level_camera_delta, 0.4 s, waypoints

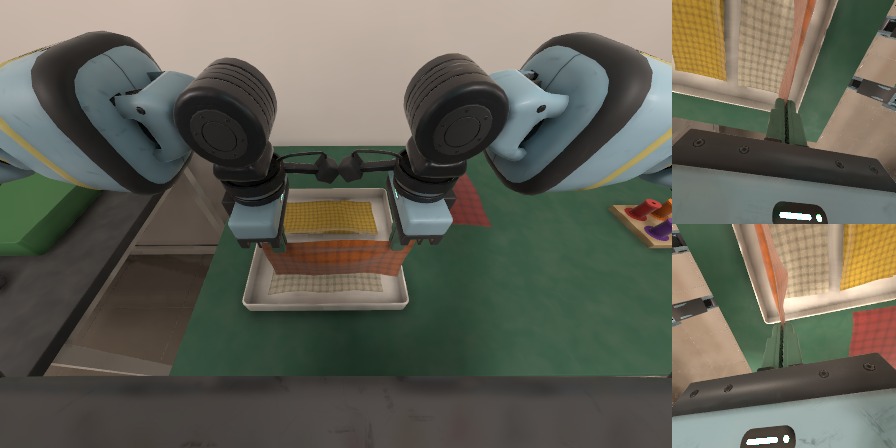R 99 303 202, 0 100 0, -3 0 100, 2. L -92 305 199, 0 100 0, 2 0 -100, 2. Base. Head 0 52. Camera 481, 0 79 62, 100 0 0

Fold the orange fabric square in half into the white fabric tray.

R501500500501500500501 L501500499500499500501 B501525500 E503500
